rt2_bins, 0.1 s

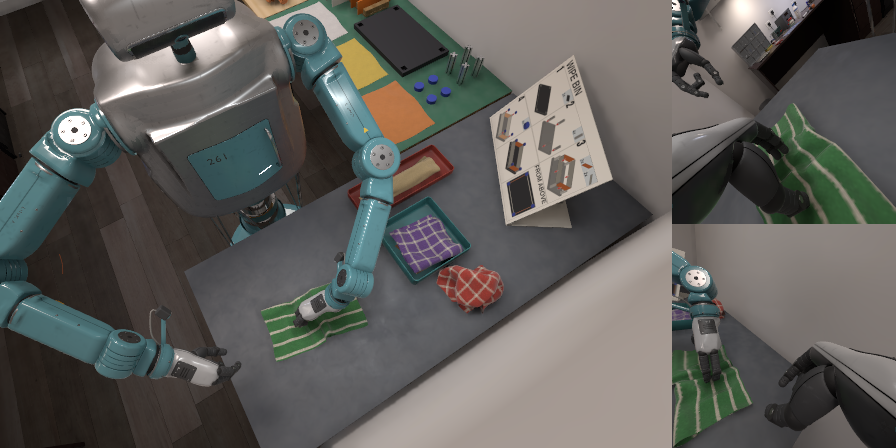R 498 -237 922, -9 42 -90, 92 38 9, 17, tips 15 24 124, 15 69 125, 7 43 74. L 481 -15 789, -1 -1 -100, 12 99 -1, 60, tips 15 -10 124, 21 -84 125, 4 -85 125. Base. Camera 719 -42 1781, -40 19 -90, 52 86 -5

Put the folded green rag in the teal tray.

0 128 128 128 128 128 128 210 128 128 128 128 128 128 128 128 128 128 128 124 128 128 128 94 128 128 128 128 128 128 128 128 128 128 128 128
